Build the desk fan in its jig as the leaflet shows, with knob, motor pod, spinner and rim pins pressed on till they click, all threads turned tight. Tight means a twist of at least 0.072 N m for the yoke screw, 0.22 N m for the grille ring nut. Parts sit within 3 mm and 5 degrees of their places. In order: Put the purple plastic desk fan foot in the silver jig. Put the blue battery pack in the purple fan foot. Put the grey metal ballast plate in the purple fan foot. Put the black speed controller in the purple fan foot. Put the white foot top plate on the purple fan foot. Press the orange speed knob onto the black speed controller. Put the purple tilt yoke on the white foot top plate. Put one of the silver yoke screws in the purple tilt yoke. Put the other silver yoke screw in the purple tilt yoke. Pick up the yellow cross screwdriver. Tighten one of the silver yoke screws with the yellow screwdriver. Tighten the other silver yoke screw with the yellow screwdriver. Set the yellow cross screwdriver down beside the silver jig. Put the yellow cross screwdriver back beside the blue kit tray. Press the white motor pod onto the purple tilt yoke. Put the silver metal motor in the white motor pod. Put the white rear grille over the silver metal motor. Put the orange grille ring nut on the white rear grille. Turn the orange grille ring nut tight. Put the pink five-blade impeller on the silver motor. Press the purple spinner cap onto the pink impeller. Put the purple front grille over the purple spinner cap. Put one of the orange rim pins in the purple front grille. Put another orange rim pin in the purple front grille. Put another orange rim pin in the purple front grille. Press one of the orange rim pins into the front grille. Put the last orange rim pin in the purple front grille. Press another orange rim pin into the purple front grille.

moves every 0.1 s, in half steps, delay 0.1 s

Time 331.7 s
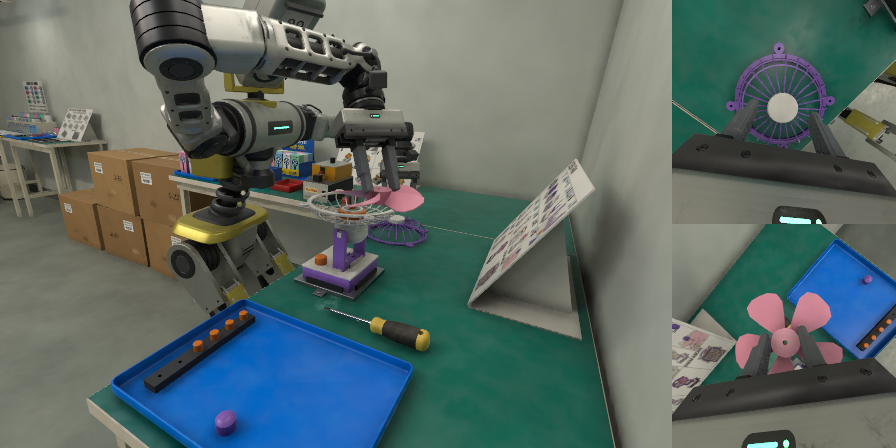C519 R520532392520586453408500460038e455480371 L550572500500597474400500500070e529524584

R478488605e545462545
R478496605e548464551
R478500602e550466555
R482510583e543476548
R487518561
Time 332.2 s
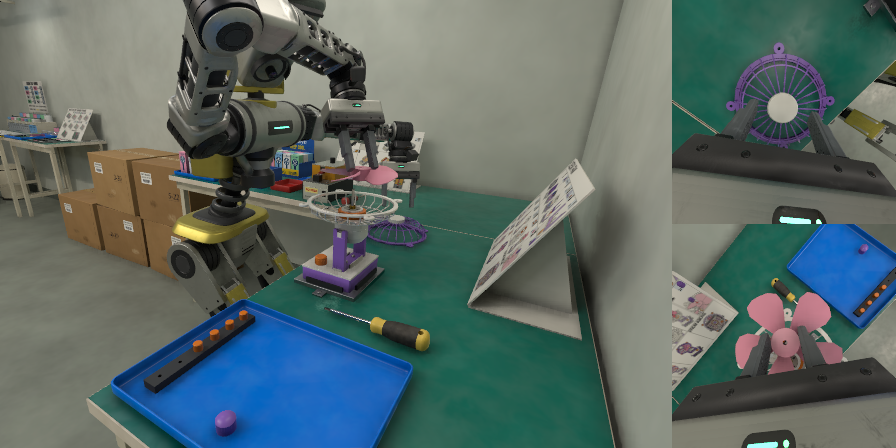C519 R514529419520586453408500460038e468471384 L550572500500597474400500500070e529524584

R494520534
R497518514
hold
R500504500
hold
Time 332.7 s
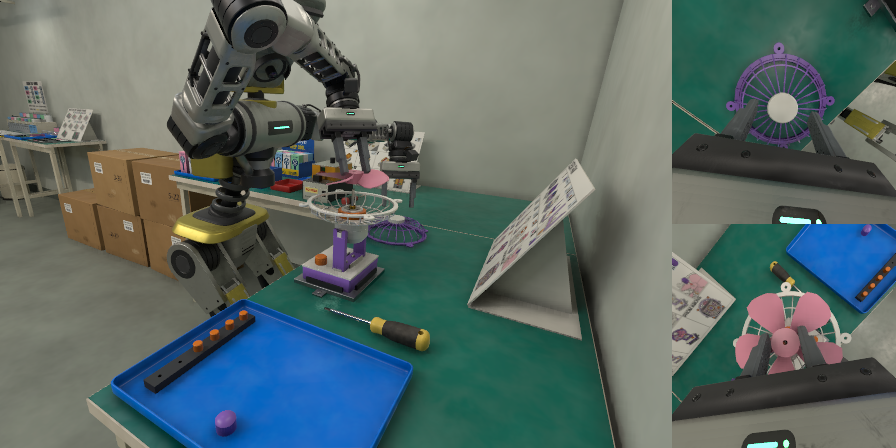C519 R513534425520586454408500460038e471471387 L550572500500597474400500500070e529524584

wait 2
R500502500
R500506500
R500510500
R500512500
R499512499
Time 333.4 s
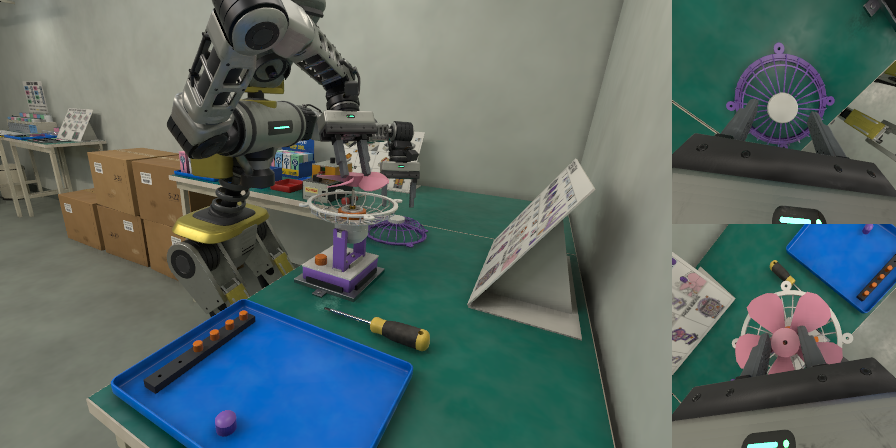C519 R513535425520586454408500460038e472472387 L550572500500597474400500500070e529524584

R499512499
R500510500
R500510500
R500510500
R500512500
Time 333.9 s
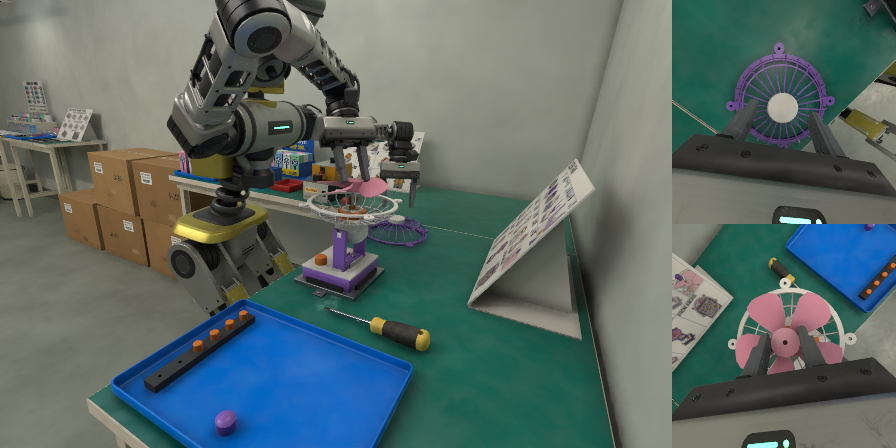C519 R513538425520586454408500460038e473473386 L550572500500597474400500500070e529524584

R500512500
R500510500
R500510500
R500512500
R500512500
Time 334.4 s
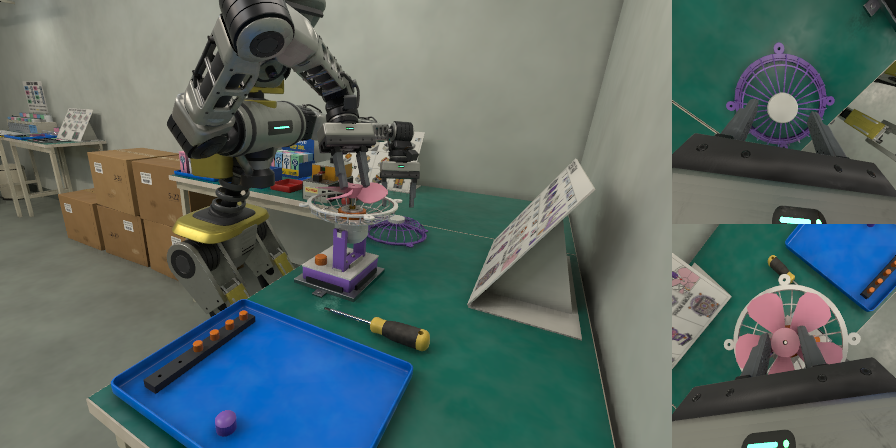C519 R513541425520586454408500460038e474474386 L550572500500597474400500500070e529524584

R500510500
R500510500
R500512500
R500512500
R500510500
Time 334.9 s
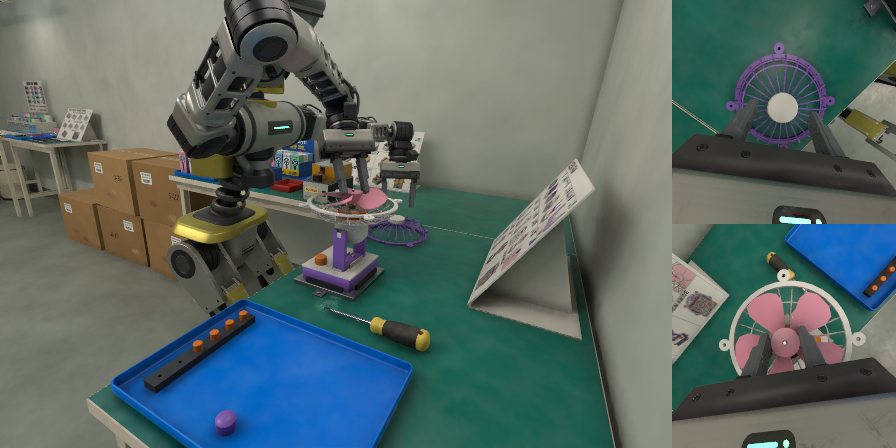C519 R513544425520586454408500460038e475476386 L550572500500597474400500500070e529524584

R500510500
R500510500
R500508500
hold
hold
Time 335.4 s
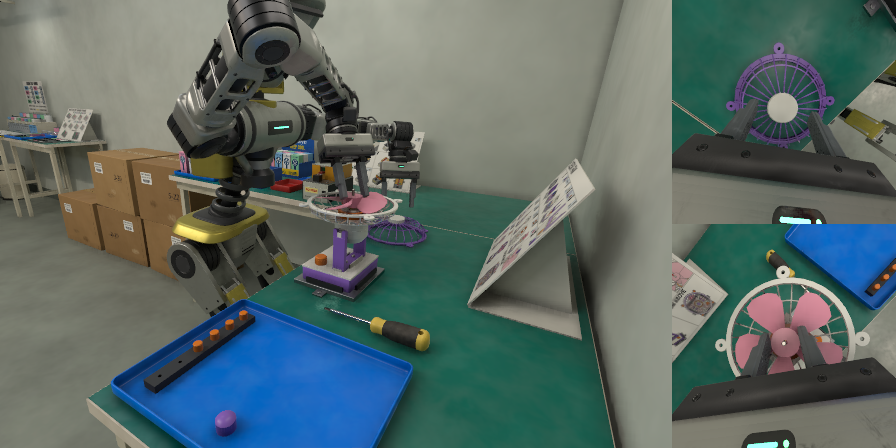C519 R513546425520586454408500460038e476476387 L550572500500597474400500500070e529524584

R500500500
hold
hold
hold
R500500500500500500510
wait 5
R501494499
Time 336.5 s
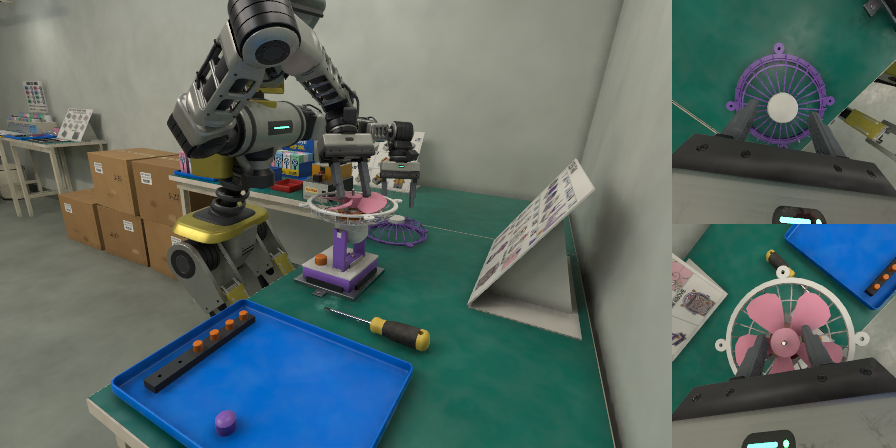C519 R513546425520586454408500460048e476476387 L550572500500597474400500500070e529524584

R500484497
R499466499
R497456494503500500500
R487458467506500503500
R474468435510500504492
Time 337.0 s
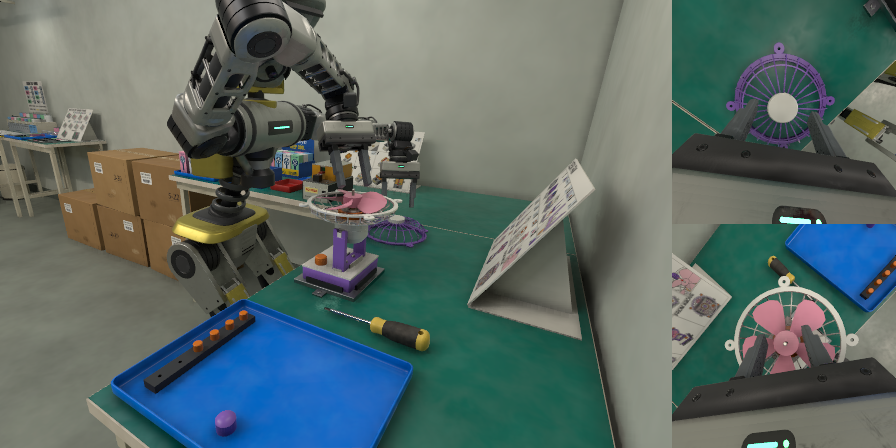C519 R512538422519587456408500460048e470474383 L550572501500597474400500500070e529524584

R463488412511500506500
R459506402513502507500
R459520400514502508500e391560428
R457530401514502506500e390568441
R459540405513502504500e395574455
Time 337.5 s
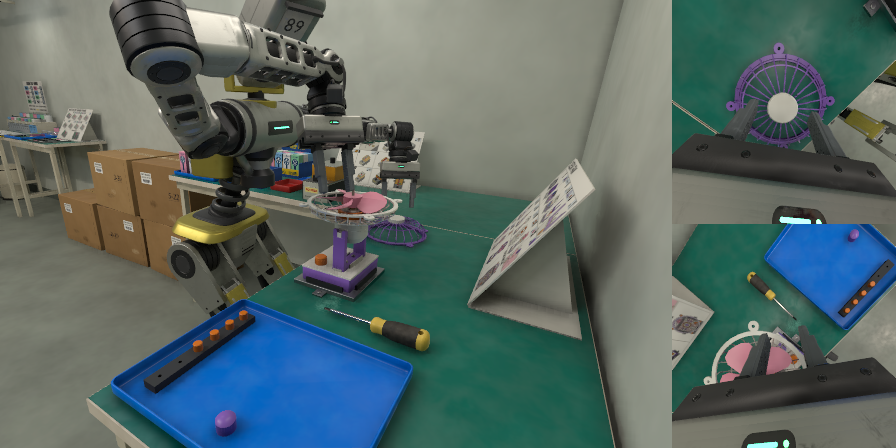C519 R501539397514593467408500461040e442488363 L550572500500597474400500500070e529524584

R462550408511500506500
R464556411513500507500
R463558412513502507500
R462558411511502506500
R462558411511502506500
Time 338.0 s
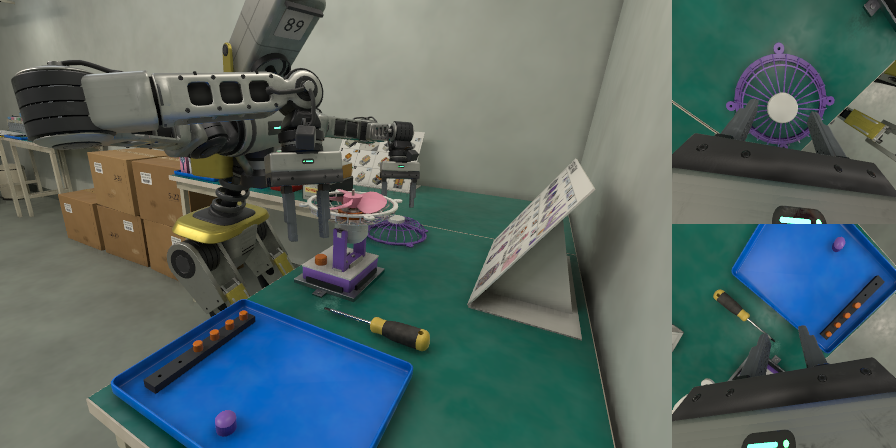C519 R490554373509597479408500462040e418508359 L550572500500597474400500500070e529524584

R463558412511502506500
R463558412511500506500
R464556411511500506500
R464556411511502506500
R463556412513502504500
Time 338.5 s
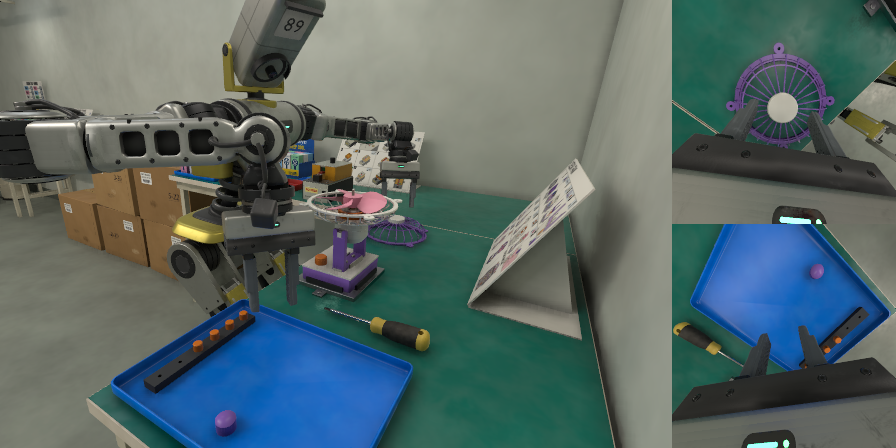C519 R480570349504599491407500463040e407517362 L550572500500597474400500500070e529524584

R463556415513500504500
R467550422510500504500
R474540435507500504500
R483526455
R491516475501500501500
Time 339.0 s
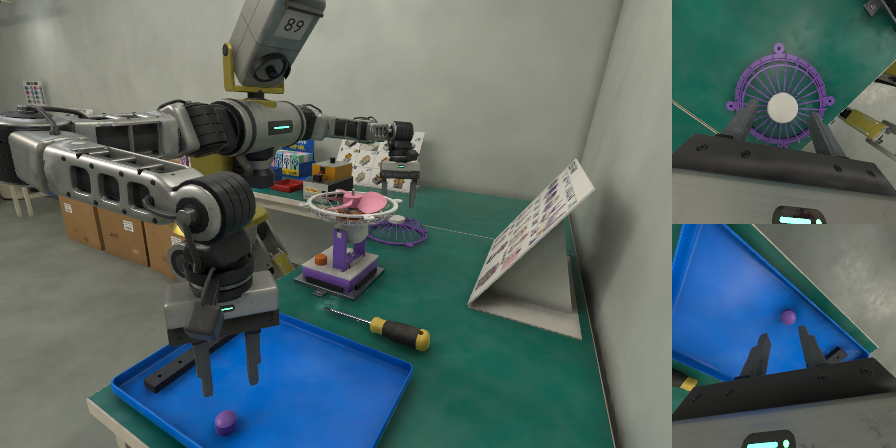C519 R472582331500600500407500463040e408517362 L550572500500597474400500500070e529524584

R496506490
hold
R500500500
hold
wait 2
R500514500
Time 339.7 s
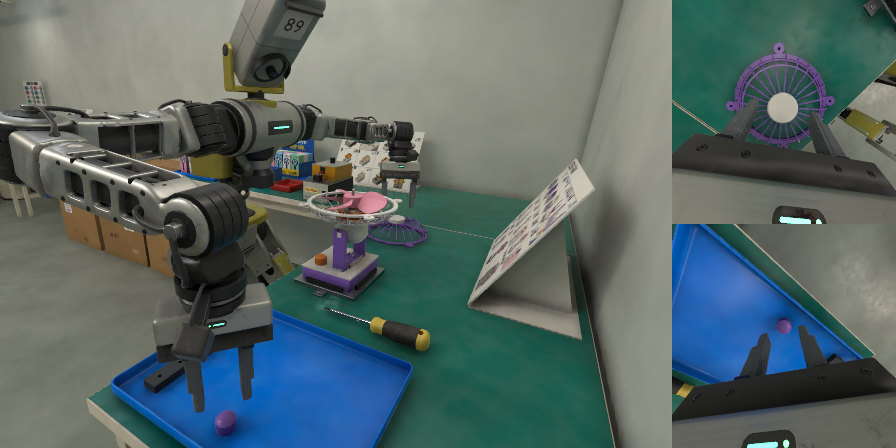C519 R472583329500600500407500463040e408517361 L550572500500597474400500500070e529524584

R500530500501502499500
R500542500
R500542500
R500532500
R500520500
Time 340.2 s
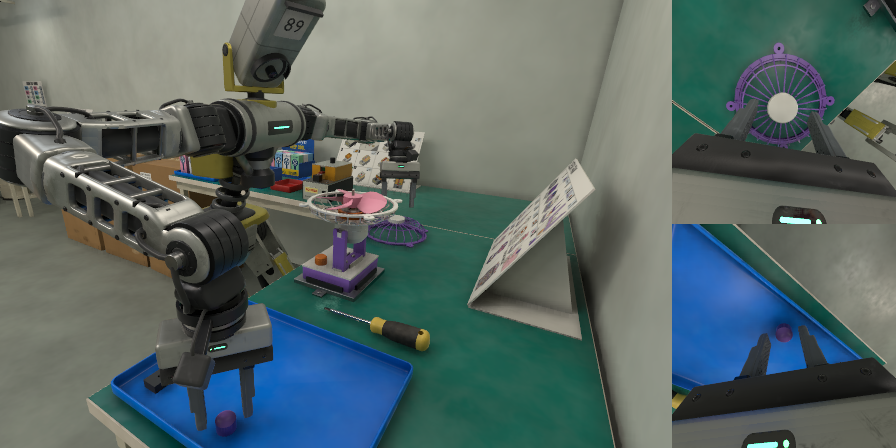C519 R472591329500600501407500464040e410517361 L550572500500597474400500500070e529524584

hold
R500502500
R500500500500500500460
hold
hold
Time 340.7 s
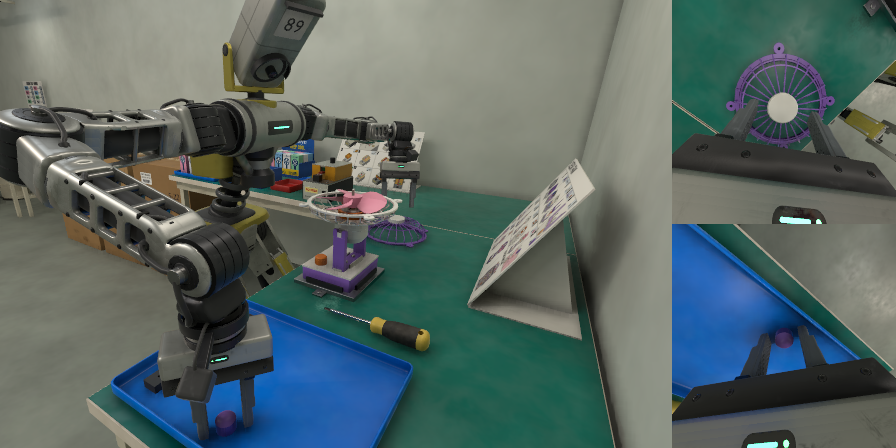C519 R472593329500600501407501464022e410517361 L550572500500597474400500500070e529524584

hold
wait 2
R500492500
R500482500
R500468500
R501458504
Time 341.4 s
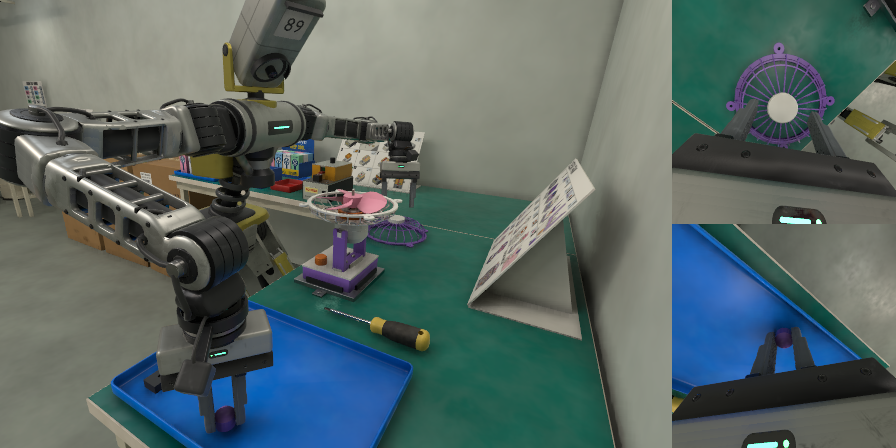C519 R472589329500600501407501464022e409517361 L550572500500597474400500500070e529524584

R511442525
R520432548
R528432568
R533442581
R534446588
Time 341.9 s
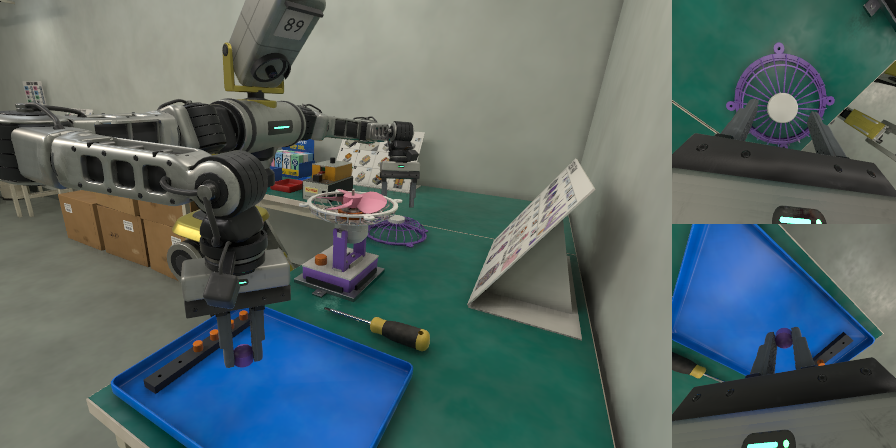C519 R477573343501600500407500464022e408517362 L550572500500597474400500500070e529524584

R534448588
R536448586
R536448586
R534448588
R534448588e547468493
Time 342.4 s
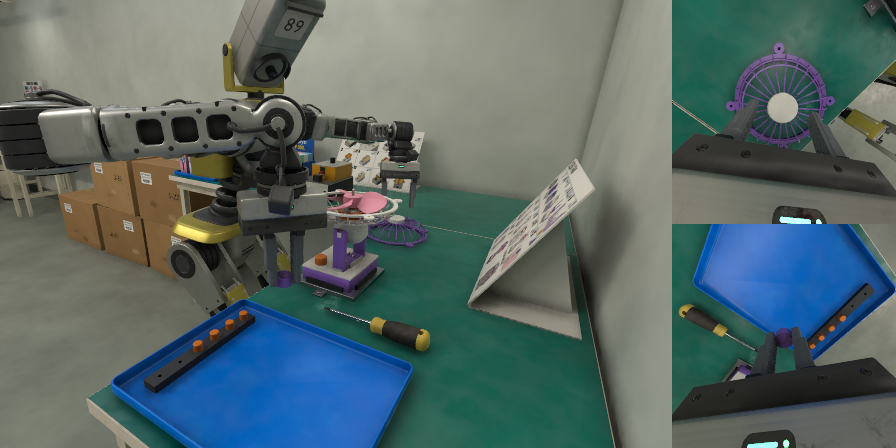C519 R487559366500600500407500464022e415512359 L550572500500597474400500500070e529524584

R536446586501498501500e555460493
R534446585e562456497
R534448588e562456500
R534448588e564454504
R534450588e571452511
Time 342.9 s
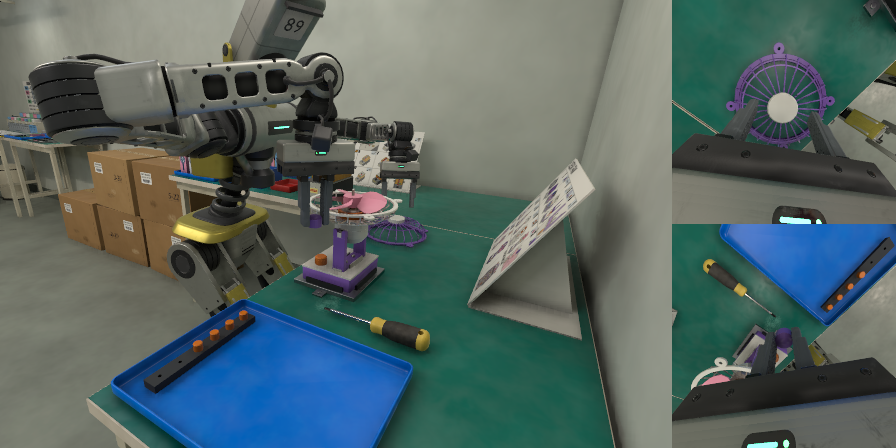C519 R496544389500600500407500463022e432501359 L550572500500597474400500500070e529524584

R536454589e575450518
R538462592e579450525
R538470595e579452531
R538478598e579456537
R538486595e576460542
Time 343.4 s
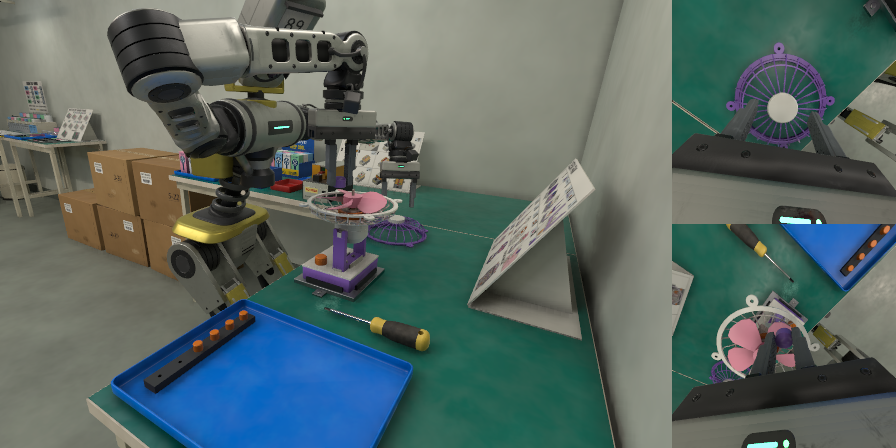C519 R506535414500600500407500463022e453488366 L550572500500597474400500500070e529524584

R531500576
R523514557
R511520531
R504518510
R500510500
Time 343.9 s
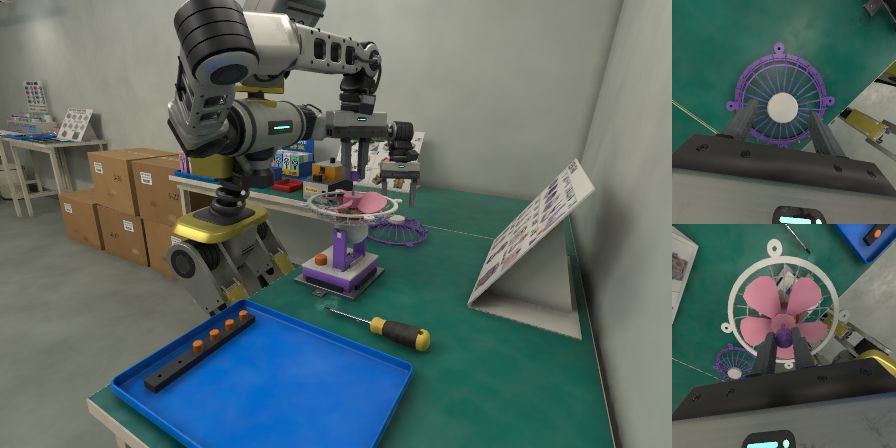C519 R511537427500600500407500463022e464484372 L550572500500597474400500500070e529524584

hold
R500500500
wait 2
R500502500
R500506500
R500510500
R501512499
